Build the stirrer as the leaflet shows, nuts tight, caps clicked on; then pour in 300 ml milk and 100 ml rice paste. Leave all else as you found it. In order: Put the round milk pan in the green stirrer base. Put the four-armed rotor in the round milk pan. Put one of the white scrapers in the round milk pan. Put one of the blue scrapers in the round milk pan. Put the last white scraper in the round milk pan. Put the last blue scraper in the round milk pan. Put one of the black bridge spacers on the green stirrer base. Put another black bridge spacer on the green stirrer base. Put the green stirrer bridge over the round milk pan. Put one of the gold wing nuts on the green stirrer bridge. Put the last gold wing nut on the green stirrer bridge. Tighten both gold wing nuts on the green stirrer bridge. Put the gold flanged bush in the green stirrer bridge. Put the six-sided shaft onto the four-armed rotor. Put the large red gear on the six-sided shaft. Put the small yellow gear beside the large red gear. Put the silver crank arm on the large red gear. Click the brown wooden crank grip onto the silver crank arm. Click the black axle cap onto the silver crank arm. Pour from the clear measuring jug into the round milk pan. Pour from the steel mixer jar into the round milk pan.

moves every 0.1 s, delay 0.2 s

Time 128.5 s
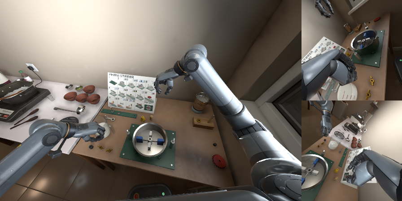C545 R515589353500600500407500536019t517529624i525565625m506565625r487540567e592589295 L434631310503600502418504442012t517468624i525440625m506438625r487458557e381586214 E496546

L550495522e507521546
L545500521e513525541
L539505519
L528507514
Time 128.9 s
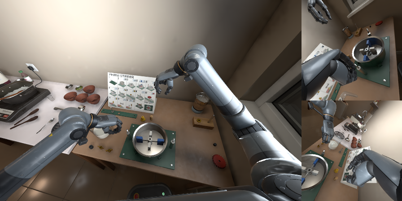C545 R515589353500600500407500536019t517529624i525565625m506565625r487540567e592589295 L453629318503600502417504444012t517468624i525440625m506438625r487458557e381591230 E496546

L516507508
L507504503
hold
L500500500
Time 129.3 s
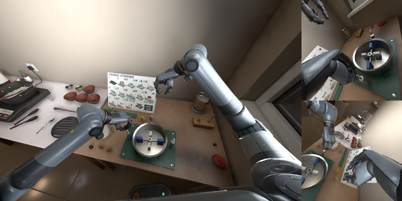C545 R515588353500600500407500536019t517529624i525565625m506565625r487540567e592589295 L463631323503600502417504444012t517468624i525440625m506438625r487458557e386598241 E496546

hold
hold
L499503501
L498507501
L498509501
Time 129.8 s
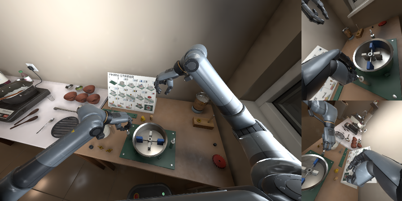C545 R515588353500600500407500536019t517529624i525565625m506565625r487540567e592589295 L463631324504600502417505444012t517468624i525440625m506438625r487458557e387599241 E496546

L499509501
L500508500
L500505500
hold
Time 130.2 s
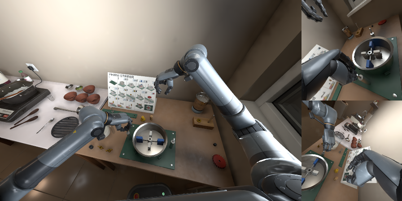C545 R515588353500600500407500536019t517529624i525565625m506565625r487540567e592589295 L463635324504600502417505444012t517468624i525440625m506438625r487458557e387599241 E496546

hold
hold
L500504500
L500508500
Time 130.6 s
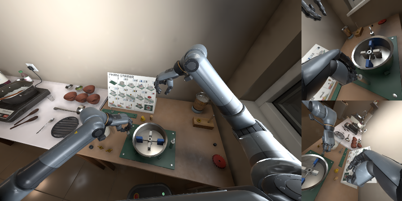C545 R515589353500600500407500536019t517529624i525565625m506565625r487540567e592589295 L463636324504600502417505444012t516468624i525440625m506438625r487458557e387600240 E496546

L500514500
L500518500
L499518500
L499515500
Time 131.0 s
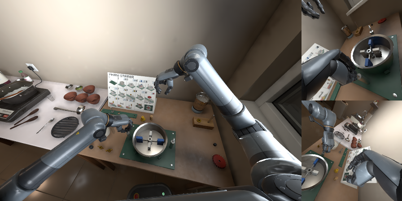C545 R515588353500600500407500536019t517529624i525565625m506565625r487540567e592589295 L463641324504600502417505444012t516468624i525440625m506438625r487458557e388601239 E496546

L500510499
L499505500t501491498i500505499m500506498r500499500
L499502500t500497499i500502499m500502499
Lt500501500i500499500m500499500r500501500
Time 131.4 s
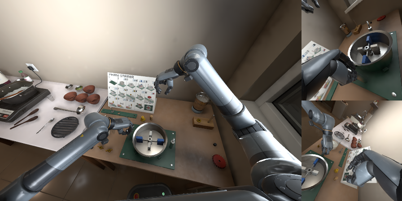C545 R515588353500600500407500536019t517529624i525565625m506565625r487540567e592589295 L463646324504600502417505444012t517468624i525440625m506438625r487458557e389602238 E496546

Lt500501500i500499500m500499500r500501500
Lt500502500i500498500m500498500
Lt500502500i500498500m500498500
Lt500505500i501494500m500495500r500500502
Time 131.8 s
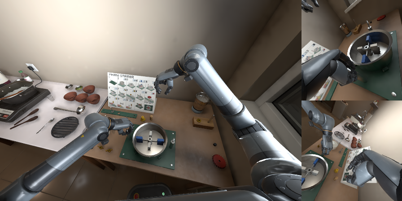C545 R515588353500600500407500536019t517529624i525565625m506565625r487540567e592589295 L463646324504600502417505444016t517470624i525439625m506436625r487458557e389602238 E496546

Lt500505500i501492500m500494500r500501505
Li501495500m500496499r500501505
Lm500499499r500501506
Lr500500505
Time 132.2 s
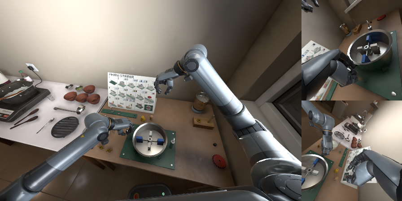C545 R515588353500600500407500536019t517529624i525565625m506565625r487540567e592589295 L463646324504600502417504444027t516475624i525431625m506431625r487459560e389602238 E496546

Lr500500504
hold
hold
L500493500
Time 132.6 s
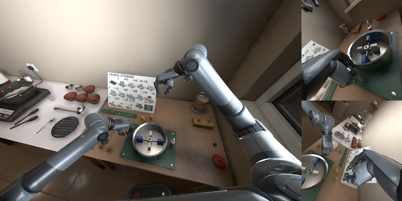C545 R515588353500600500407500536019t517529624i525565625m506565625r487540567e592589295 L463646324504600502417504444028t516475624i526431625m506430625r487460566e389602238 E496546

L500484500t500502500i500498500m500498500
L500471500t500506500i501494500m500494500
L501459499m500495500
L501452499
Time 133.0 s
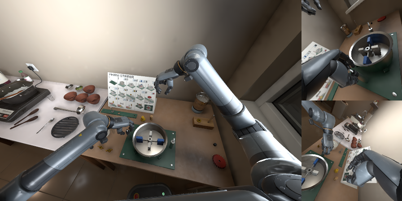C545 R515588353500600500407500536019t517529624i525565625m506565625r487540567e592589295 L463642324504600502417505444030t516476624i526430625m506429625r487460566e388601239 E496546

L500453499500500500500
L500463499
L500476500e499497507
L500489500
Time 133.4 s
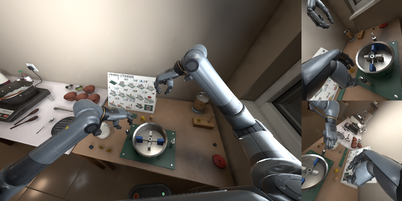C545 R515588353500600500407500536019t517529624i525565625m506565625r487540567e592589295 L463621324504600503418505444040t516481624i526425625m506425625r487460566e384595244 E496546

hold
L500500500
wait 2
L497501500
L490504500499499500500
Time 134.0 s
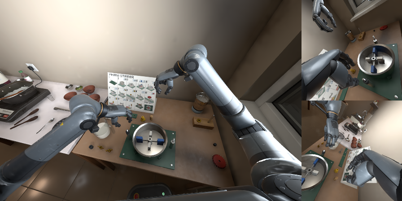C545 R515589353500600500407500536019t517529624i525565625m506565625r487540567e592589295 L463618324504600503418505444040t516481624i526425625m506425625r487460566e385595245 E496546

L481508500498497499500
L470511499498496498500
L460514497497495498500
L452515494497494498500
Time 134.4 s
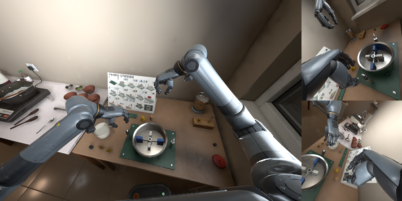C545 R515589353500600500407500536019t517529624i525565625m506565625r487540567e592589295 L457620324505600501419505441040t516481624i526425625m506425625r487460566e384595242 E496546

L446515492498494498500
L441514489498493499500e492480462
L440510487499493500500e492474464
L441506485500493501500e494472466
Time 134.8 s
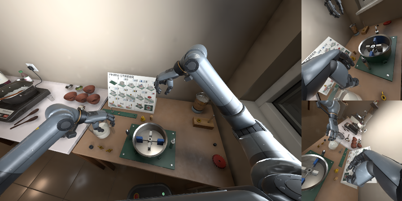C545 R515589353500600500407500536019t517529624i525565625m506565625r487540567e592589295 L432627320509600498426505433040t516481624i526425625m506425625r487460566e380588223 E496546

L444502484501494502500e495471469
L450498485502495502500e496471474
L457495488502496502500e497472480
L464494490502497503500e498474485
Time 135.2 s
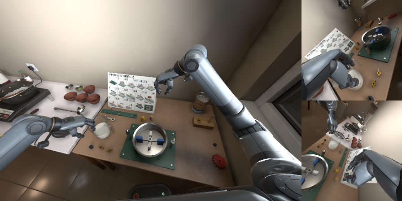C545 R515588353500600500407500536019t517529624i525565625m506565625r487540567e592589295 L410629314508600500431505427040t516481624i526425625m506425625r487460566e378579212 E496546

L472494493502497503500e499479489
L481495495501498502500e499485493
L489496497e499491497
L496499499500500501500
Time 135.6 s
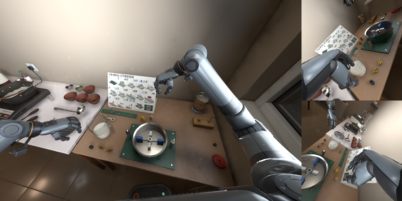C545 R515589353500600500407500536019t517529624i525565625m506565625r487540567e592589295 L396626310504600504435506424040t516481624i526425625m506425625r487460566e378569204 E496546

hold
L501500500
hold
hold
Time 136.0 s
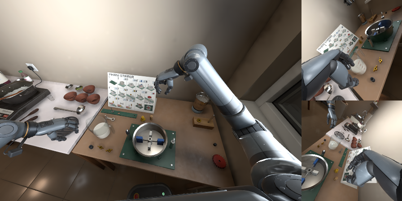C545 R515588353500600500407500536019t517529624i525565625m506565625r487540567e592589295 L394625309503600504435505424040t516481624i526425625m506425625r487460566e377566204 E496546

hold
L500511500
L500523500
L500538500
L499549500
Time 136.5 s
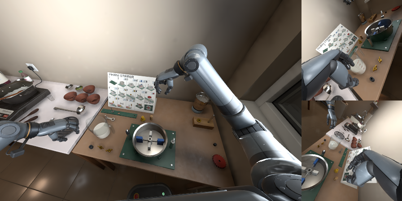C545 R515588353500600500407500536019t517529624i525565625m506565625r487540567e592589295 L394630310503600504435505424040t516481624i526425625m506425625r487460566e377567204 E496546

L499554500e500515511
L500552500e502519510
L500542500e503519508
L500530500501499500500e503515505
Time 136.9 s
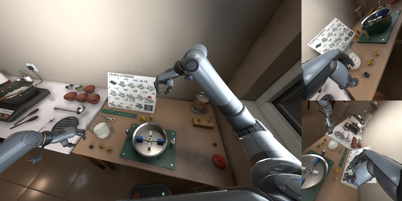C545 R515588353500600500407500536019t517529624i525565625m506565625r487540567e592589295 L394650309503600503435505424040t516481624i526425625m506425625r487460566e377571208 E496546

L500515500
hold
hold
hold
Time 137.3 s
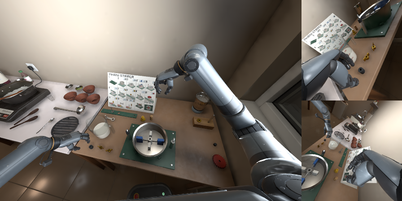C545 R515588353500600500407500536019t517529624i525565625m506565625r487540567e592589295 L394660309504600504435505424040t516481624i526425625m506425625r487460566e378578210 E496546

hold
L501500495
L502501488
L505504480500501500500
L509506476
L511508483500502500500
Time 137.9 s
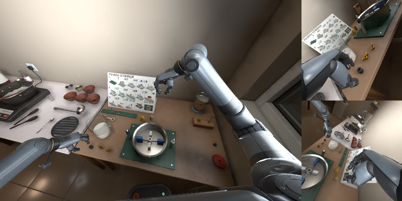C545 R515588353500600500407500536019t517529624i525565625m506565625r487540567e592589295 L394661306503600504435505424040t516481624i526425625m506425625r487460566e379576206 E496546

L511510497500504500500
L509512514499505500500
L505513524499505500500
L502514522500504500500
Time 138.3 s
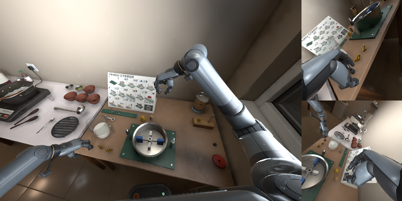C545 R515588353500600500407500536019t517529624i525565625m506565625r487540567e592589296 L399664302504600504432506427040t516481624i526425625m506425625r487460566e380579207 E496546

L501515514
L501513506
L500508501
L500504500
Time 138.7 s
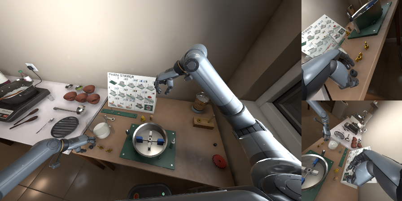C545 R515588353500600500407500536019t517529624i525565625m506565625r487540567e592589295 L400671309504600503428505430040t516481624i526425625m506425625r487460566e380585214 E496546

hold
hold
Lt500494500i500504500m500503500
Lt500492500i499506500m500505500
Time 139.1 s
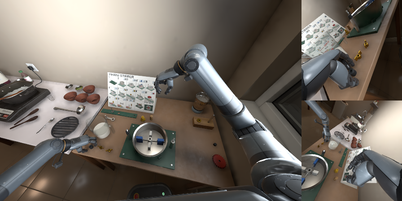C545 R515588353500600500407500536019t517529624i525565625m506565625r487540567e592589295 L400672309504600503428505430040t516482624i526425625m506425625r487460566e381586214 E496546

Lm500505500
Lt500494500i499506500m500505500
Lt500495500i499506500m500505500
Lt500495500i499506500m500505500
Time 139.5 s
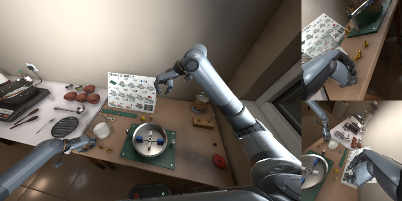C545 R515588353500600500407500536019t517529624i525565625m506565625r487540567e592589295 L400673309504600503428505430026t517474624i526431625m506431625r487460566e381586214 E496546

Lt500495500i499506500m500505500
Lt500495500i499506500m500505500
Li499507500m500505500
Lt501496499i500502499m500501499
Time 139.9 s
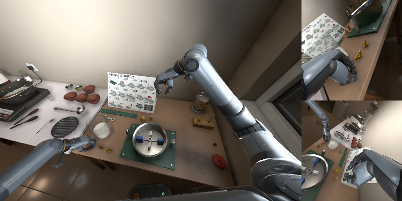C545 R515588353500600500407500536019t517529624i525565625m506565625r487540567e592589295 L400673309504600503429505430015t516469624i525438625m506436625r487460566e381586214 E496546

Lt501492497i500503498m500502498r500500499
Lt502488496i500504498m500503498r500500497
Lt501488496i500506498m500504498
Lr500500497
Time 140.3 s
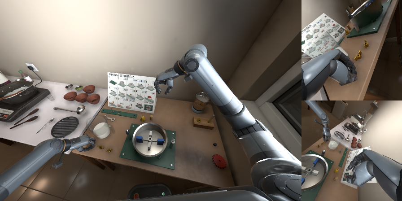C545 R515588353500600500407500536019t517529624i525565625m506565625r487540567e592589295 L400673309504600503428505430014t517468624i525439625m506437624r487460566e381586214 E496546

Lt501490497m500505498r500500497
hold
Lr500500497
hold
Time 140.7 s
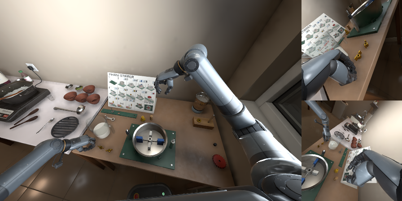C545 R515588353500600500407500536019t517529624i525565625m506565625r487540567e592589295 L400673309504600503429505430013t517467623i525439625m506437624r487460561e381586214 E496546

L500497500r500499497
L501493499
L501485492500501500500
L502478482r500499498
L503477467
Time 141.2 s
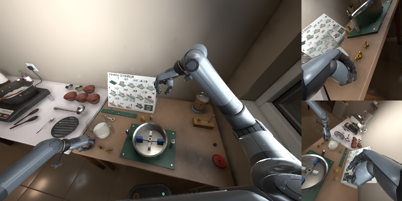C545 R515588353500600500407500536019t517529624i525565625m506565625r487540567e592589295 L400670309504600504428505430013t517467623i525439625m506437624r487459558e380583212 E496546

L503480457
L503487461e505474469
L502494473
L501498487
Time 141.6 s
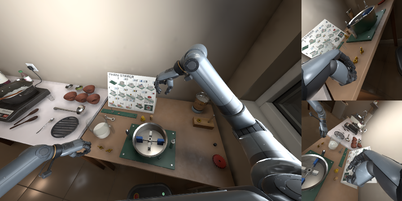C545 R515588353500600500407500536019t517529624i525565625m506565625r487540567e592589295 L401662297504600504428505431013t517467623i525439625m506437624r486458556e380574202 E496546

L500500496
hold
hold
hold
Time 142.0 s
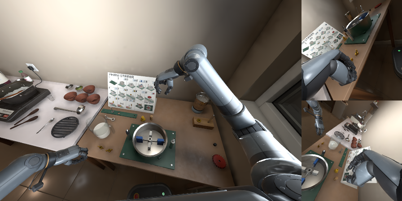C545 R515589353500600500407500536019t517529624i525565625m506565625r487540567e592589295 L402660290504600504428505431013t517467623i525439625m506437624r486458556e382570196 E496546

R500495500e500495500 L500494500e500494500
R500486500e500486500 L500486500e500486500
R500479500e500479500 L500479500e500479500
R500476499e500477500 L501477499e500477500
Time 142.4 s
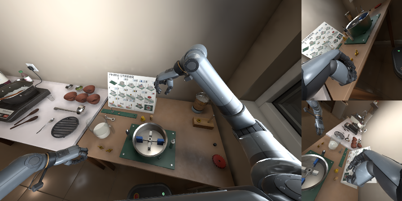C545 R515588353500600500407500536019t517529624i525565625m506565625r487540567e592588295 L402660290504600504428505431013t517467623i525439625m506437624r486458556e382569196 E496546

R500478499e500478500 L501478499e500478500
R500483500e500482499 L500483500e500482501
R501492501e501490499 L500491500
hold
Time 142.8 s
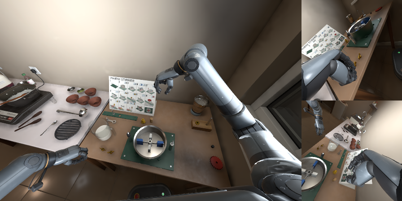C545 R515588353500600500407500536019t517529624i525565625m506565625r487540567e592589295 L402660290504600504428505431013t517467623i525439625m506437624r486458556e382570196 E496546

R500500500 L500500500
hold
hold
L506499503
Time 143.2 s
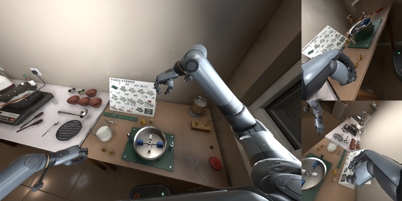C545 R516589353500600500407500536019t517529624i525565625m506565625r487540567e592589295 L402660289504600503428505431013t517467623i525439625m506437624r486458556e382570196 E496546

L515497506
L528495511
L539494515
L547492518
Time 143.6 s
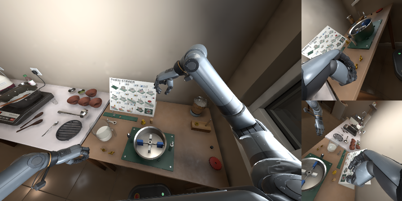C545 R516588353500600500407500536019t517529624i525565625m506565625r487540567e592589295 L406660291504600503428505431013t516467623i525439625m506437624r486458556e381570199 E496546

L552491519500500500500e501524515
L553491519e507535513
L552491517e512540514
L553490516e515542517
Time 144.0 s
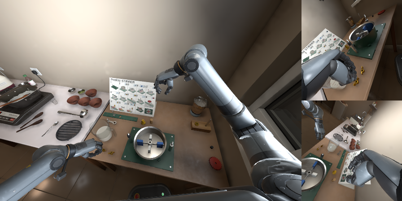C545 R515588353500600500407500536019t517529624i525565625m506565625r487540567e592589295 L427656300503600503428505431013t517467623i525439625m506437624r486458556e381579205 E496546

L553490516e518543521
L553490516e521541524
L554490515e524539527
L554490513e526537529
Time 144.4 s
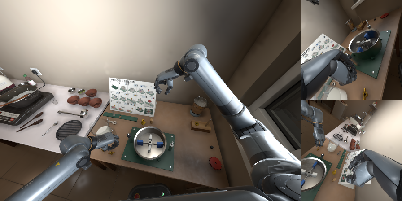C545 R515588353500600500407500536019t517529624i525565625m506565625r487540567e592589295 L450652307503600503428505431013t517467623i525439625m506437624r486458556e388598214 E496546

L553490511e529534530
L554489510
L555489509
L554490508
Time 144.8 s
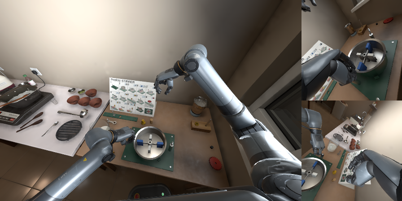C545 R515588353500600500407500536019t517529624i525565625m506565625r487540567e592589295 L473648313503600504428505430013t516467623i525439625m506437624r486458556e401613228 E496546

L555489506
L555489504
L555490501500499500500
L555492497
